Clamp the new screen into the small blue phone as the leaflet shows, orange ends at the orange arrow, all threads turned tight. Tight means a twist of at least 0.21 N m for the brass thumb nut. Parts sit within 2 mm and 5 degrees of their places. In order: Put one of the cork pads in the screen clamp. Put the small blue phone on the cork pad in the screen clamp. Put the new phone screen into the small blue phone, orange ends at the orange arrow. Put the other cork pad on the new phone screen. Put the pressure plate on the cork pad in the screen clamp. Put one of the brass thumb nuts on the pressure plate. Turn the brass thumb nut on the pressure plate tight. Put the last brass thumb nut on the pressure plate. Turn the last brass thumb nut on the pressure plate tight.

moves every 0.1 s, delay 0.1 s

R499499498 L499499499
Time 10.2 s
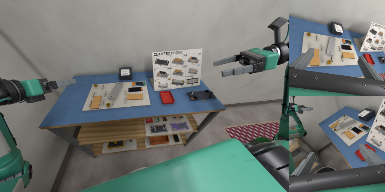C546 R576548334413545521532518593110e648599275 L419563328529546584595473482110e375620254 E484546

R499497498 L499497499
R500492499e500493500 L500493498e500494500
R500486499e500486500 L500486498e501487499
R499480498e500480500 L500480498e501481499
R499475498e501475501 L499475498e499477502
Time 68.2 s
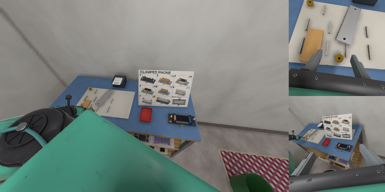C550 R630547251455545577589518542110e639598159 L391655349513572568598500482070e353559247 E530550

L463505503504496500500e505512483
L469504503503498500500e503507493
L476504502e501502497
L482503501501499500500e500500501
L490502500e500500500
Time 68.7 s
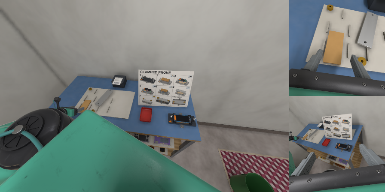C550 R630547251455545577589518542110e639597158 L374657350510568573599500487070e355565238 E530550

L496501500
hold
hold
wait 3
L501500500
hold
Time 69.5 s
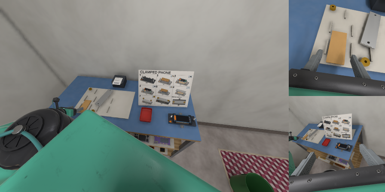C550 R630547251455545577589518542110e639598158 L373657350509568573599500488070e355565238 E530550

hold
hold
L500507502
L501515504500501500500e500513504
L502519506e501519506
L501519505499501500500e501517506
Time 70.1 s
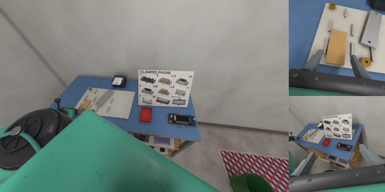C550 R630547251455545577589518542110e639598159 L373660351509568573599500487070e355568239 E530550

L501516504e501514505
L500512502e502513502
L500507501
L500504499
L500502499
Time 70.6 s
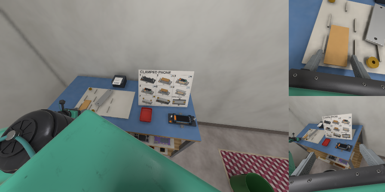C550 R630546251455545577589518542110e639597158 L374668353510568573599500486070e356576241 E530550

hold
hold
L500500500500500500470
hold
hold
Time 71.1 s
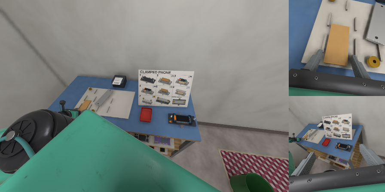C550 R630546251455545577589518542110e639597158 L374669353510568572599500486067e356576241 E530550

hold
hold
hold
L500491500
L503482499500501500500
L512476498500503500500
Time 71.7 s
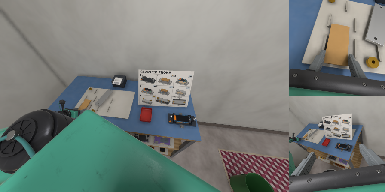C550 R630546251455545577589518542110e639597158 L374666353510568572599500486057e356575240 E530550

L523474498499505500500
L538476496498509501500
L550481495496512501500e494479513
L559487494494514502500e493483522
L563492493492515502500e493486533
